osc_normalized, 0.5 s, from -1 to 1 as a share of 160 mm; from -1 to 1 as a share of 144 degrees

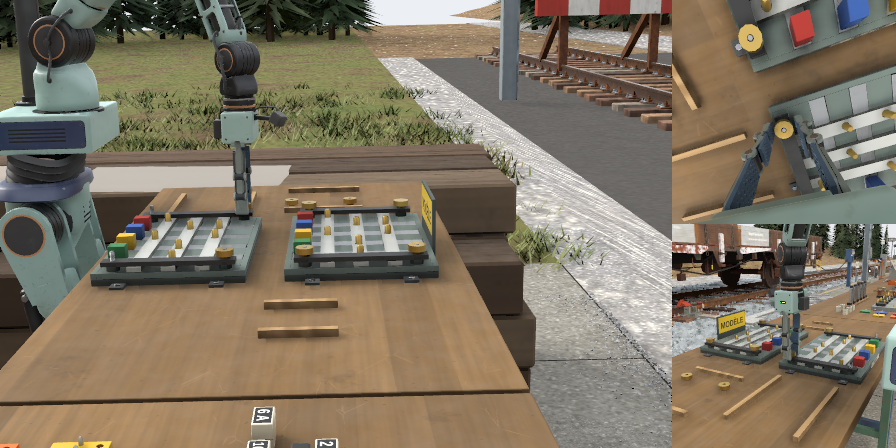R 413 -190 59, 0 -1 -100, -7 -100 1, 37. Base. Camera 574 -1971 439, 1 97 -24, 100 -2 -2

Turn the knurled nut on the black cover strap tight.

[-0.006, 0.003, -0.006, 0.003, 0.005, 0.445, 0.46, 0.000, 0.000, 0.000]
